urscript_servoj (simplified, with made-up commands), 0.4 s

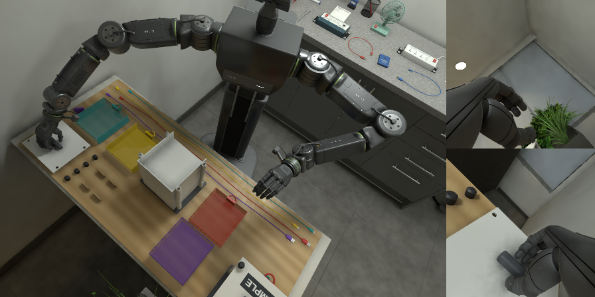R joints 81 69 -117 52 118 -24 -11, 529 -629 35, 0 0 -100, 96 -30 0, 29, tips 12 19 104, 17 60 105, 3 60 105, -10 61 102, -23 63 92. L joints 85 69 -103 126 -46 -35 125, 546 146 281, 75 -44 -50, -43 25 -86, 26, tips 13 -20 104, 17 -59 105, 3 -58 105, -10 -59 102, -23 -61 92. Torso joints 799. Base. Camera 890 41 1010, -52 -4 -85, -30 94 14
right: servoj([1.4174, 1.2053, -2.0444, 0.9015, 2.0626, -0.4200, -0.1843])
right: rq_move(164)
right: set_thumb([0.012, 0.019, 0.104])
right: set_index([0.017, 0.060, 0.105])
right: set_middle([0.003, 0.060, 0.105])
right: set_ring([-0.010, 0.061, 0.102])
right: set_little([-0.023, 0.063, 0.092])
left: servoj([1.4771, 1.1998, -1.7966, 2.1997, -0.8030, -0.6080, 2.1859])
left: rq_move(173)
left: set_thumb([0.013, -0.020, 0.104])
left: set_index([0.017, -0.059, 0.105])
left: set_middle([0.003, -0.058, 0.105])
left: set_ring([-0.010, -0.059, 0.102])
left: set_little([-0.023, -0.061, 0.092])
set_torso([0.799])
set_base([0.000, 0.000, 0.0000])

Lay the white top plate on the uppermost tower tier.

right: rq_move(210)
right: set_thumb([0.012, 0.026, 0.104])
right: set_index([0.017, 0.052, 0.105])
right: set_middle([0.003, 0.052, 0.105])
right: set_ring([-0.010, 0.053, 0.102])
right: set_little([-0.023, 0.055, 0.092])
set_base([0.000, 0.000, -0.0004])
